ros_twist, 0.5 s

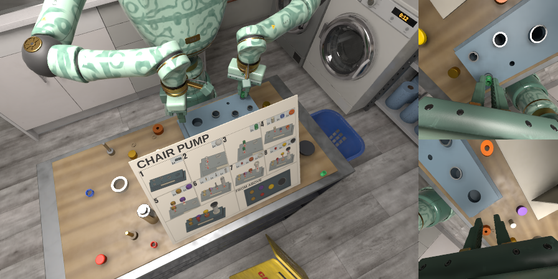R 438 -163 150, 0 0 -100, 92 -40 0, 23. L 404 77 93, 0 -1 -100, -72 -69 0, 13. Base. Camera 850 -250 729, -45 19 -87, 43 90 -3

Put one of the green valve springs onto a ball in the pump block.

right_twist: {linear: {x: 0.000, y: 0.000, z: 0.000}, angular: {x: 0.00, y: 0.00, z: 0.00}}
right_gripper: {position: 0.023}
left_twist: {linear: {x: 0.000, y: 0.000, z: -0.021}, angular: {x: 0.00, y: 0.00, z: 0.00}}
left_gripper: {position: 0.010}
cmd_vel: {linear: {x: 0.000, y: 0.000}, angular: {z: 0.000}}
